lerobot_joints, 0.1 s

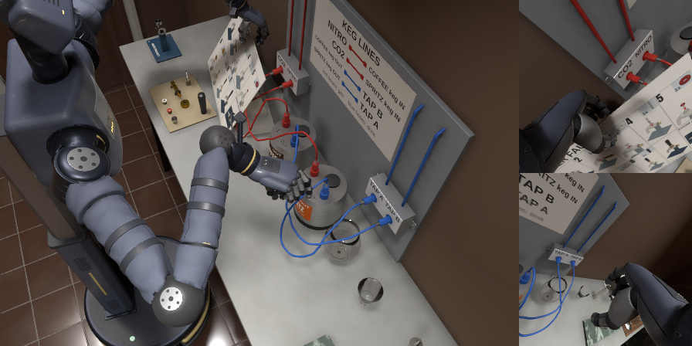R joints 67 66 -53 134 38 -103 73, 496 -324 1298, 23 -19 -95, 87 -39 29, 41, tips 15 8 124, 15 85 125, 6 44 74, -10 40 67, -21 39 60. L joints 102 62 -116 85 90 -47 15, 597 396 1142, -16 2 -99, -98 15 16, 38, tips 15 -20 124, 21 -73 125, 4 -73 125, -12 -73 122, -27 -75 109. Torso joints 905. Base. Camera 276 -844 2180, 15 55 -82, 96 -27 0
{"right_j1.pos": 67.1, "right_j2.pos": 65.9, "right_j3.pos": -53.0, "right_j4.pos": 133.7, "right_j5.pos": 38.1, "right_j6.pos": -103.5, "right_j7.pos": 72.5, "right_grip.pos": 43, "right_thumb_x.pos": 15.4, "right_thumb_y.pos": 7.9, "right_thumb_z.pos": 124.4, "right_index_x.pos": 15.0, "right_index_y.pos": 85.3, "right_index_z.pos": 125.3, "right_middle_x.pos": 6.3, "right_middle_y.pos": 43.5, "right_middle_z.pos": 74.1, "right_ring_x.pos": -9.6, "right_ring_y.pos": 39.7, "right_ring_z.pos": 66.5, "right_little_x.pos": -21.5, "right_little_y.pos": 38.9, "right_little_z.pos": 59.8, "left_j1.pos": 101.7, "left_j2.pos": 62.0, "left_j3.pos": -116.5, "left_j4.pos": 84.5, "left_j5.pos": 90.2, "left_j6.pos": -47.1, "left_j7.pos": 15.1, "left_grip.pos": 39, "left_thumb_x.pos": 15.2, "left_thumb_y.pos": -20.4, "left_thumb_z.pos": 123.9, "left_index_x.pos": 20.8, "left_index_y.pos": -73.1, "left_index_z.pos": 125.3, "left_middle_x.pos": 4.0, "left_middle_y.pos": -73.0, "left_middle_z.pos": 125.4, "left_ring_x.pos": -12.2, "left_ring_y.pos": -73.3, "left_ring_z.pos": 121.8, "left_little_x.pos": -27.3, "left_little_y.pos": -75.1, "left_little_z.pos": 109.0, "t1.pos": 904.9, "forward.pos": 0.0, "left.pos": 0.0, "turn_left.pos": 0.0}

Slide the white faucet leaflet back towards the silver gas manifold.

{"right_j1.pos": 66.4, "right_j2.pos": 66.2, "right_j3.pos": -53.3, "right_j4.pos": 133.9, "right_j5.pos": 37.5, "right_j6.pos": -102.9, "right_j7.pos": 73.0, "right_grip.pos": 43, "right_thumb_x.pos": 15.4, "right_thumb_y.pos": 8.0, "right_thumb_z.pos": 124.4, "right_index_x.pos": 15.0, "right_index_y.pos": 84.7, "right_index_z.pos": 125.3, "right_middle_x.pos": 6.1, "right_middle_y.pos": 43.1, "right_middle_z.pos": 74.6, "right_ring_x.pos": -9.7, "right_ring_y.pos": 39.7, "right_ring_z.pos": 66.6, "right_little_x.pos": -21.3, "right_little_y.pos": 38.9, "right_little_z.pos": 59.8, "left_j1.pos": 105.1, "left_j2.pos": 62.8, "left_j3.pos": -115.8, "left_j4.pos": 85.5, "left_j5.pos": 91.3, "left_j6.pos": -50.8, "left_j7.pos": 14.6, "left_grip.pos": 39, "left_thumb_x.pos": 15.3, "left_thumb_y.pos": -20.5, "left_thumb_z.pos": 124.0, "left_index_x.pos": 20.6, "left_index_y.pos": -72.5, "left_index_z.pos": 125.3, "left_middle_x.pos": 4.1, "left_middle_y.pos": -72.7, "left_middle_z.pos": 125.1, "left_ring_x.pos": -12.1, "left_ring_y.pos": -73.3, "left_ring_z.pos": 121.9, "left_little_x.pos": -27.7, "left_little_y.pos": -74.7, "left_little_z.pos": 109.0, "t1.pos": 909.7, "forward.pos": 0.0, "left.pos": 0.0, "turn_left.pos": 0.0}
